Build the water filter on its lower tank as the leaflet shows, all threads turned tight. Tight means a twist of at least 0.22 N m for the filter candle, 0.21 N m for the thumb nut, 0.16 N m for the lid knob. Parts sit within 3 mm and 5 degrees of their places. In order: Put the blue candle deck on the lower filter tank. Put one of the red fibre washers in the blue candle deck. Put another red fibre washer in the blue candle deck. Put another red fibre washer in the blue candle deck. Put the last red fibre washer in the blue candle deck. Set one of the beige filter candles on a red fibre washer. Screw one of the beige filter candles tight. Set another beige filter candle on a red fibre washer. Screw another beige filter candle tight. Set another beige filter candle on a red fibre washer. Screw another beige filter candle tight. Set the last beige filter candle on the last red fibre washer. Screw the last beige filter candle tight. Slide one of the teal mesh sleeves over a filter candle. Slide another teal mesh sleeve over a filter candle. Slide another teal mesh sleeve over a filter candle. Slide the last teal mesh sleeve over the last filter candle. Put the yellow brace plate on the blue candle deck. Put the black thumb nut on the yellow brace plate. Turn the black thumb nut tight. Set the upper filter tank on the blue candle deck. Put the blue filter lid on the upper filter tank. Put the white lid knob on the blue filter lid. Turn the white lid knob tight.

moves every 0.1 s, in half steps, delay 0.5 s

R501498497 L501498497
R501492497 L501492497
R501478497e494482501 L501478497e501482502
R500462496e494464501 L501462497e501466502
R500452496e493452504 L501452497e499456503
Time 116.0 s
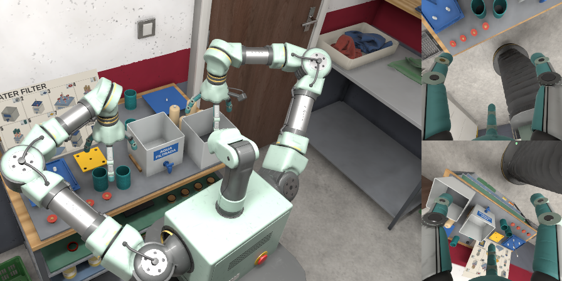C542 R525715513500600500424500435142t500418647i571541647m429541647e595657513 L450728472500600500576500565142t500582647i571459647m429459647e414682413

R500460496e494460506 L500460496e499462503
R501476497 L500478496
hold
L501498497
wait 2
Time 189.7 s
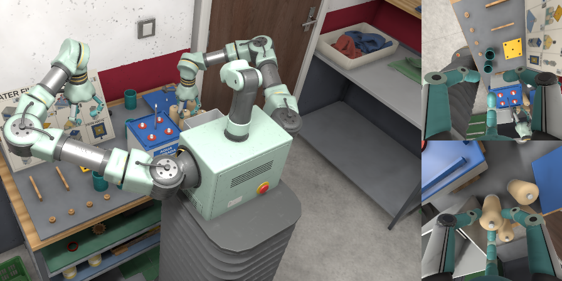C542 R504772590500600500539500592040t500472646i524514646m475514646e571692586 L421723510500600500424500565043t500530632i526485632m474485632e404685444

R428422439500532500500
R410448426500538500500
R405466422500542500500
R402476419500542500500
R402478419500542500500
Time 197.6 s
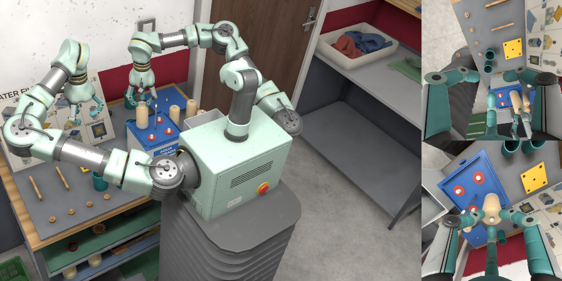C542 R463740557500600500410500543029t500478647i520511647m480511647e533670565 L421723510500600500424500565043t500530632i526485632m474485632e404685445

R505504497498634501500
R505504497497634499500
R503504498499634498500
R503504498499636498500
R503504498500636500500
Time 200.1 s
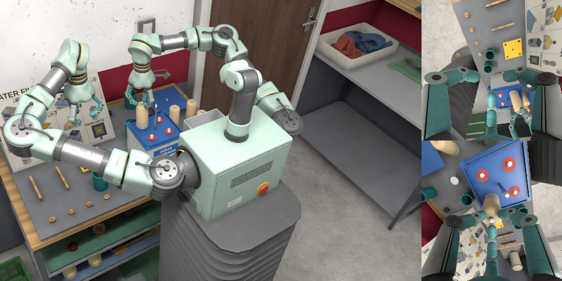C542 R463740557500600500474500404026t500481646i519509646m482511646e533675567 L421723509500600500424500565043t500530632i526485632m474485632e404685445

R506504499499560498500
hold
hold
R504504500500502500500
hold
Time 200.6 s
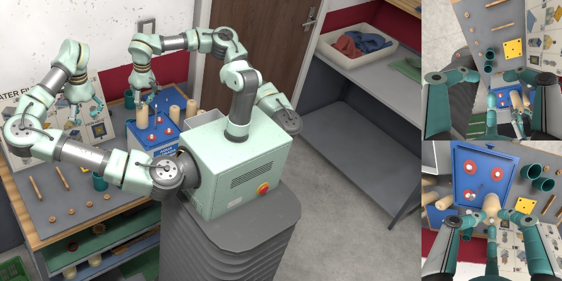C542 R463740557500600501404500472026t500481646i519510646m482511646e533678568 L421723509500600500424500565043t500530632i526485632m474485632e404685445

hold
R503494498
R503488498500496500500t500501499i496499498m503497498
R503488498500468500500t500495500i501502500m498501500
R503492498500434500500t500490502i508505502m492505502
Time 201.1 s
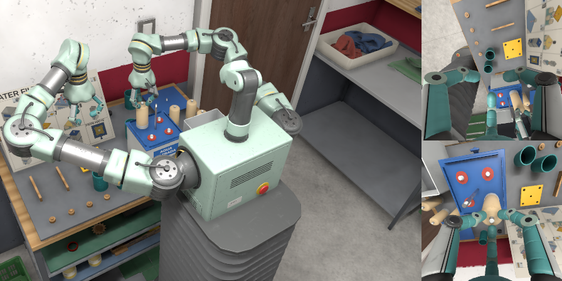C542 R463740557500600500400500505025t500481646i519510646m482511646e533678569 L421723509500600500424500565043t500530632i526485632m474485632e404685445

R504494500500400500500t500491501m491505502
R503496498500382500500i506503501m494503501
R503496498500372500500
R503498498500368500500t500499500
R504498500500368500500
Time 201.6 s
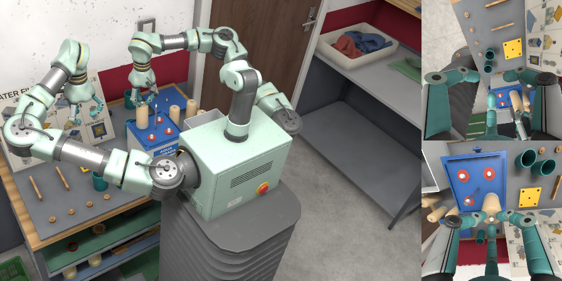C542 R463739557500600500400500495024t500479646i517510645m483510645e533677568 L421723510501600500424500565043t500530632i526485632m474485632e404685445

R504498500501366502500
R504496500501368502500
R504496500500368500500
R504496500500368500500
R502498499500366500500
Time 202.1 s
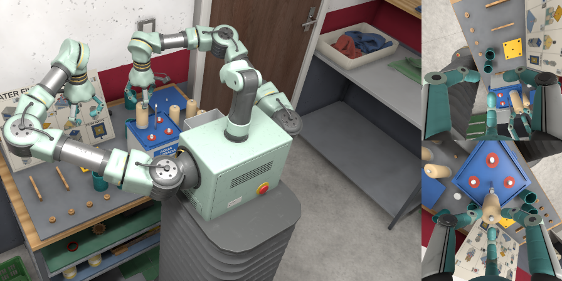C542 R463739557500600500445500417040t500472646i524514647m476514647e533675567 L421723510500600500424500565043t500530632i526485632m474485632e404685445

R503498498500366500500
R503498498500368500500
R504498500501368502500
R504498500498368501500
R504498500498368501500
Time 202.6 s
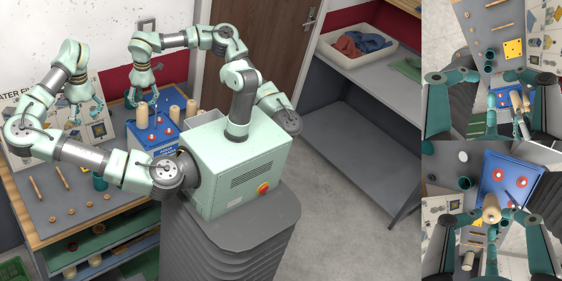C542 R463739557500600500543500410040t500472646i524514647m476514647e533673567 L421723510500600500424500565043t500530632i526485632m474485632e404685445

R503496498500368500500
R502498499501366502500
R503498498501366502500
R504498500500368500500
R504496500500368500500
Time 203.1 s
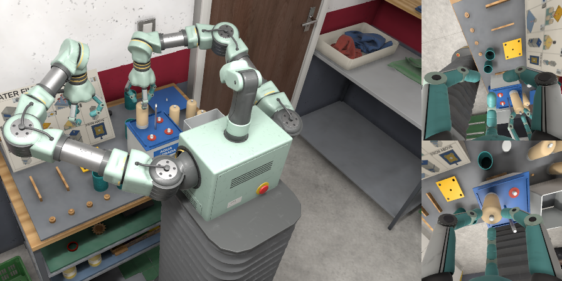C542 R463739557500600500598500480040t500472646i524514647m476514647e533672566 L421723510500600500424500565043t500530632i526485632m474485632e404685445

R504496500500368500500
R503498498500366500500
R503498498500366500500
R502498499500368500500
R503498501500368500500
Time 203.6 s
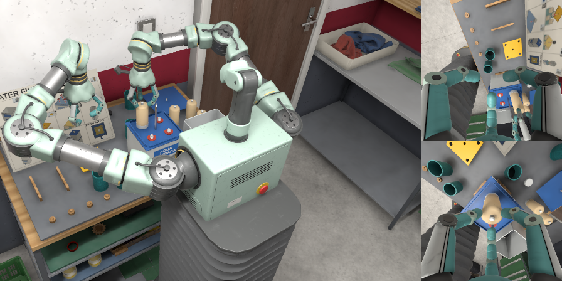C542 R463739557500600500559500580040t500472646i524514647m476514647e533671566 L421723510500600500424500565043t500530632i526485632m474485632e404685445

R504498500500372500500
R504498500498386501500
R504498500498408501500t500504500i496498500m504498500
R504502500500444500500i495498500m505497500
R503506498500474500500t500504500i495498500
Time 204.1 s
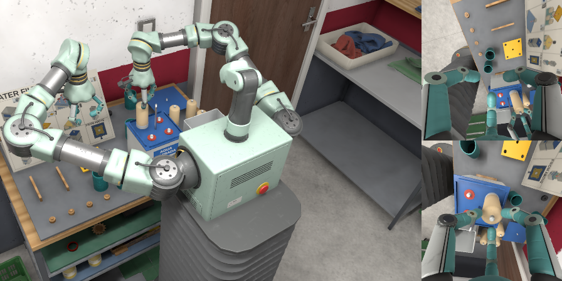C542 R463739557500600500471500596040t500472646i524514647m476514647e533670565 L421723510500600500424500565043t500530632i526485632m474485632e404685445

R503510498t500504500i495498500m505497500
R503510498500504500500t500504500i496498500m504498500
R504506500500534500500t500501500i499499499m501499499
R503504498500568500500t500503498i494497497m506497497
R503506498500600500500t500504498i493496497m507496497
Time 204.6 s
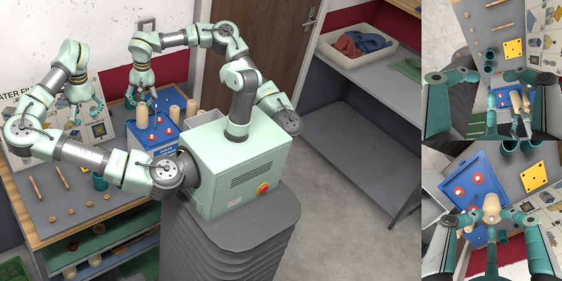C542 R463739557500600500411500546034t500475646i522512647m478513647e533670565 L421723510500600500424500565043t500530632i526485632m474485632e404685445

R503504498500620500500
R505504497500630500500
R505504497497634499500t500502499
R505504497497636499500m507495497
R505504497497636499500
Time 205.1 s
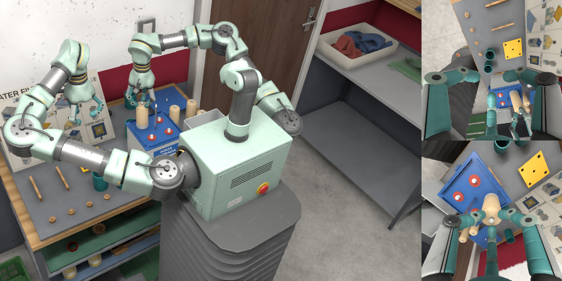C542 R463740557500600500423500564027t500479646i519510646m481511646e533671565 L421723509500600500424500565043t500530632i526485632m474485632e404685445

R505504497500634500500i493498497
R504504495500634500500
R504504495500634500500
R502504496498636501500
R502504496498636501500e494520506
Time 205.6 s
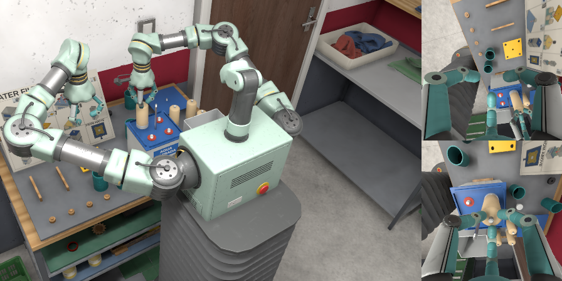C542 R463740557500600500501500600026t500481645i519509646m482512646e533672566 L421723510500600500424500565043t500530632i526485632m474485632e404685445

R502504496498634501500
R503504498500634500500
R502504499500634500500
R502504499500634500500
R502504499500634500500
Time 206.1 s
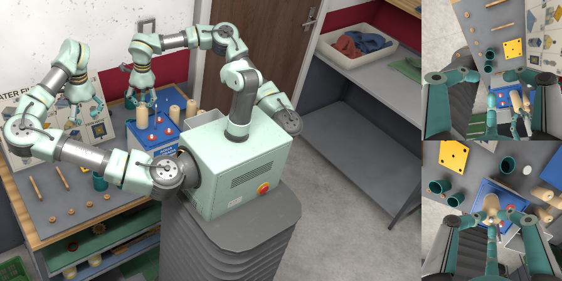C542 R463740557500600500591500541025t500481645i519509646m482512646e533672566 L421723510500600500424500565043t500530632i526485632m474485632e404685445

R502504499500636500500
R502504499500636500500
R503504501500636500500
R503504501500634500500
R503504501500634500500
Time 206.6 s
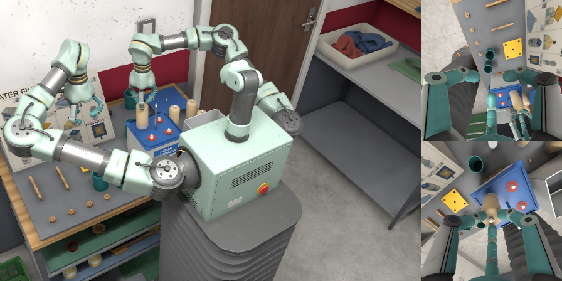C542 R463741557500600500583500444025t500481645i519509646m482511646e533674567 L421723509500600500424500565043t500530632i526485632m474485632e404685445

R504504502500636500500
R504504502500636500500
R505504501500636500500
R505504501500634500500
R505504501500630500500
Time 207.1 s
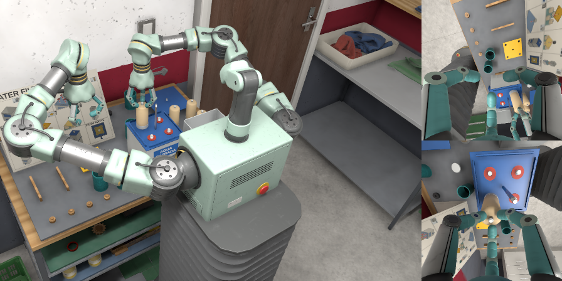C542 R463741557500600500504500400024t500481645i518508645m483511646e533676567 L421723509500600500424500565043t500530632i526485632m474485632e404685445

R507504500500616500500
R507504500500596500500
R506504499500560500500
R506504499
hold
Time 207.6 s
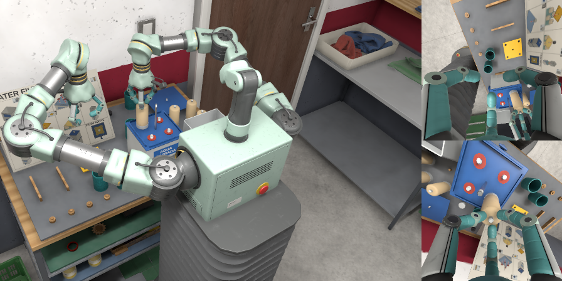C542 R463741557500600500416500445024t500481645i518508645m482511646e533678568 L421723509501600500424500565043t500530632i526485632m474485632e404685445

hold
R506496499499502498500t500501500
R506488499499496498500t500499500i497500499m503497498
R506486499499468498500t500494502i503503501m497500500
R506490499500434500500t500491502i508505502m492504502
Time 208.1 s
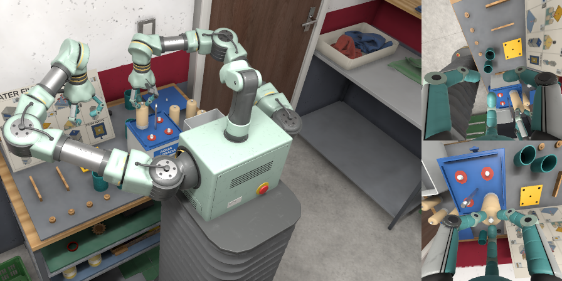C542 R463741557499600500400499505024t500481645i518509645m482511646e533679569 L421723510500600500424500565043t500530632i526485632m474485632e404685445

R503494498501402502500
R503496498501382502500
R503498498500372500500
R503498498500368500500m499501500
R503498501500368500500
R504496500500368500500
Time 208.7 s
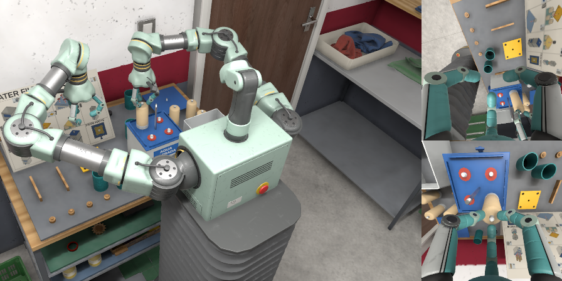C542 R463739557500600500401500488029t500476646i519511646m481510646e533678568 L421723510500600500424500565043t500530632i526485632m474485632e404685445

R504496500501366502500
R503498498501366502500
R504498500500368500500
R504498500500368500500
R503496501500368500500
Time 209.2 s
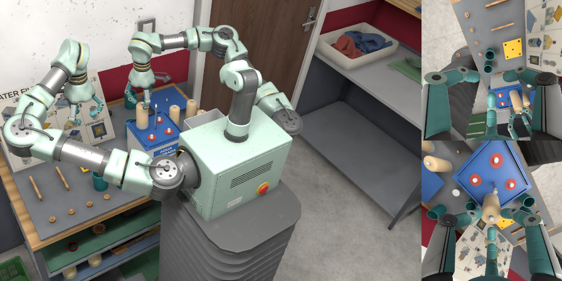C542 R463739557500600500454500411039t500472647i523513647m476514647e533675568 L421723510500600500424500565043t500530632i526485632m474485632e404685445

R502498499500366500500
R503498498500368500500
R504498500500368500500
R504496500499368503500
R504496500499366503500
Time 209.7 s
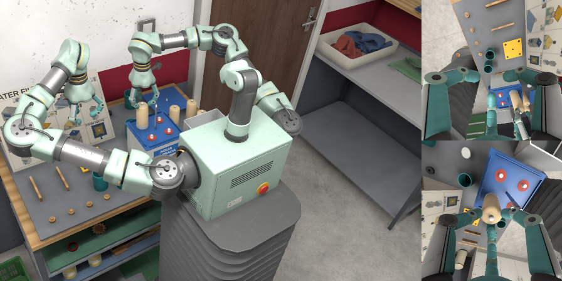C542 R463739557500600500552500415039t500472647i523513647m476514647e533673567 L421723510500600500424500565043t500530632i526485632m474485632e404685445

R503498498500366500500
R503498498500368500500
R503498498500368500500
R504498500500368500500
R504498500500368500500
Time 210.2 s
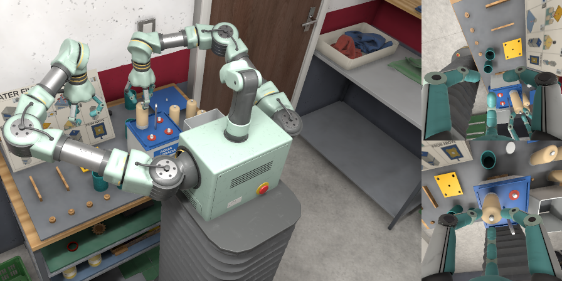C542 R463739557501600500600499490039t500472647i523513647m476514647e533672566 L421723510500600500424500565043t500530632i526485632m474485632e404685445

R504496500500368500500
R503496498498366501500
R502498499499366503500
R502498499501368502500
R504498500500372500500
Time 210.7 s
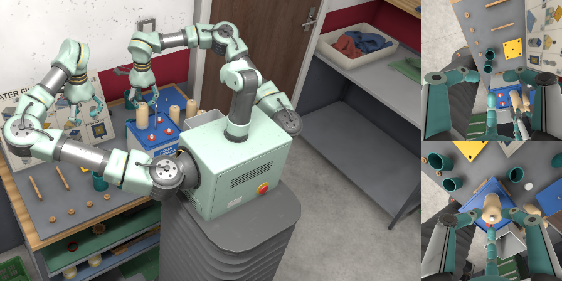C542 R463739557500600500551500586039t500472647i523513647m476514647e533671566 L421723510500600500424500565043t500530632i526485632m474485632e404685445

R504498500500386500500
R504498500500408500500t500504500i496498500m504497500
R503502498500444500500t500505500m505497500
R503506498500474500500t500505500i495497500m505497500
R503510498t500505500i495497500m505497500
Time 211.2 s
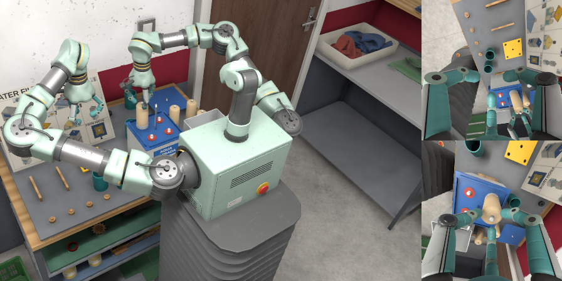C542 R463739557500600500452500588039t500472647i523513647m476514647e533671565 L421723510500600500424500565043t500530632i526485632m474485632e404685445

R504510500500504500500t500502499i497498499m503498499
R504506500500534500500t500506498i493496497m508495497
R503506498500568500500
R505506497500600500500
R505506497499620498500m507496497
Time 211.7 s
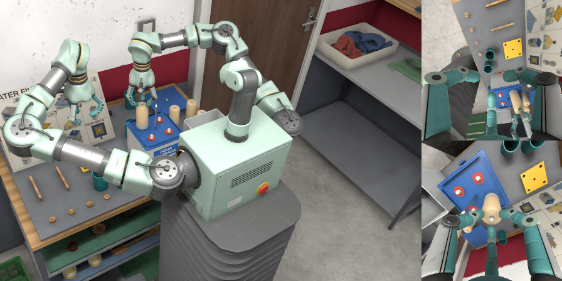C542 R463740557500600500410500543030t500477647i520512647m480511647e533671565 L421723510500600500424500565043t500530632i526485632m474485632e404685445

R505506497497630499500
R505506497497634499500
R505506497500636500500
R505506497500636500500
R505506497500636500500
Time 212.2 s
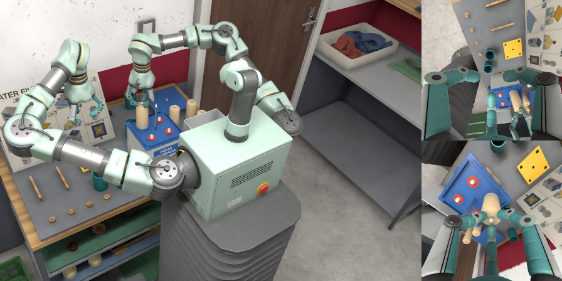C542 R463741557500600501429499570024t500482645i518509646m482511647e533671566 L421723509500600500424500565043t500530632i526485632m474485632e404685445

R503506498498634501500
R503506498497634499500e494520506
R503506498498634501500
R503506498500634500500
R503506498500636500500
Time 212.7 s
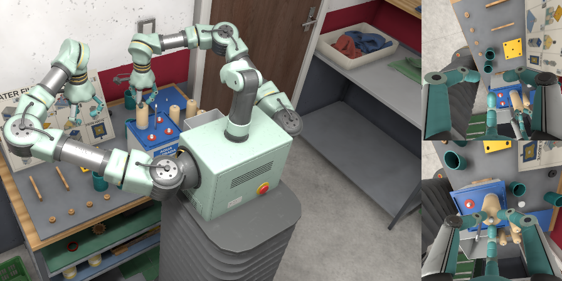C542 R463741557500600501522499598023t500482645i518509646m482511646e533672566 L421723510500600500424500565043t500530632i526485632m474485632e404685445

R503506498500636500500
R503506498498636501500
R503506498498634501500
R502506499498634501500
R502506499499634498500
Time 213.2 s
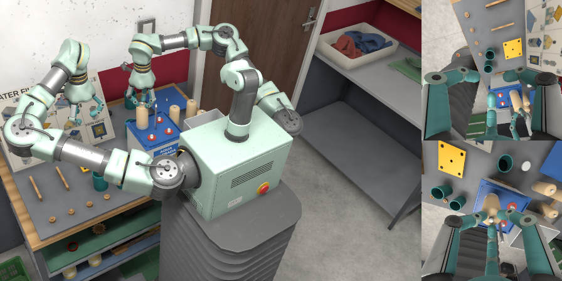C542 R463741557500600500595500532023t500482645i518509646m482511646e533673567 L421723510500600500424500565043t500530632i526485632m474485632e404685445

R502506499499634498500
R502506499500636500500
R504506500500636500500
R504506500500636500500
R504506500500634500500
